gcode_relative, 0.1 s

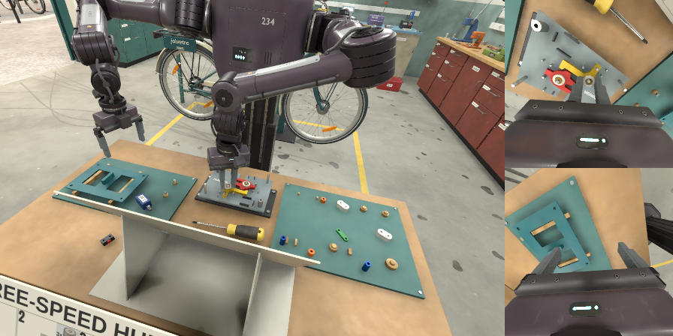R 350 -353 96, 0 0 -100, -94 34 1, 110. L 381 3 59, 0 0 -100, 50 -87 0, 21. Base. Camera 905 165 548, -78 -14 -61, -24 97 8

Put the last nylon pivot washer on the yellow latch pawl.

T2 G91 G1 X0.0 Y0.0 Z0.0 A0.0 B0.0 C0.0 S12.5
